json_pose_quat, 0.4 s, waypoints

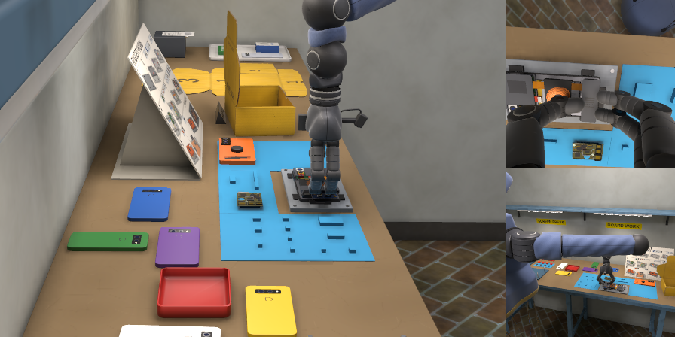R 720 -342 32, 0 0 -100, -27 96 0, 17, tips 0 -21 159, 15 18 160, -15 18 160. Base. Camera 515 1228 622, 20 -92 -33, -97 -22 3
{"arm": {"position": [0.720, -0.342, 0.032], "rotation": [0.002, 0.135, -0.991, -0.001], "gripper": 0.017, "thumb": [0.000, -0.021, 0.159], "index": [0.015, 0.018, 0.160], "middle": [-0.015, 0.018, 0.160]}, "base": [0.000, 0.000, 0.000]}

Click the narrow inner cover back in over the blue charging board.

{"arm": {"position": [0.720, -0.343, 0.025], "gripper": 0.002, "thumb": [0.000, -0.018, 0.157], "index": [0.015, 0.015, 0.159], "middle": [-0.015, 0.016, 0.159]}}
